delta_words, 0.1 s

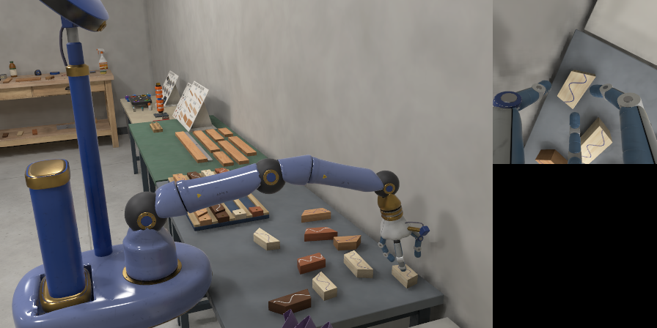R 431 738 1272, 26 97 3, -93 26 -25, 62, tips 0 -49 147, 30 17 147, -29 17 147. Base. Camera 807, -1 32 95, 100 3 0

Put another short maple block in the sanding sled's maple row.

R left 1 down 6 close 1t500500500i500500500m501500500 B500500500
